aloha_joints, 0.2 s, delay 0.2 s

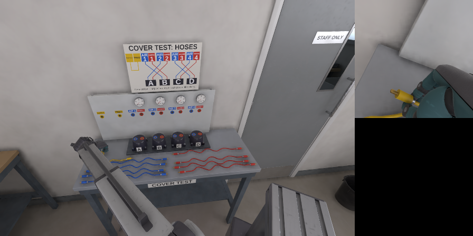R joints 20 81 242 -33 -58 75, 784 -344 890, 14 2 -99, 18 -98 1, 6, tips 24 44 119, 21 57 122, 4 74 123, -13 75 119, -28 76 107. Torso joints 699. Base. Head -64 35. Camera -8 91 1696, 35 -74 -58, -90 -43 0
[0.344, 1.412, 0.242, -0.583, -1.020, 1.301, 0.07, 0.024, 0.044, 0.119, 0.021, 0.057, 0.122, 0.004, 0.074, 0.123, -0.013, 0.075, 0.119, -0.028, 0.076, 0.107, 0.699, 0.000, 0.000, 0.000, -1.123, 0.615]

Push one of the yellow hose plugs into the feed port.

[0.372, 1.423, 0.272, -0.571, -0.980, 1.313, 0.00, 0.025, 0.057, 0.113, 0.021, 0.050, 0.120, 0.004, 0.073, 0.123, -0.012, 0.074, 0.119, -0.028, 0.076, 0.108, 0.699, 0.000, 0.000, 0.000, -1.123, 0.615]
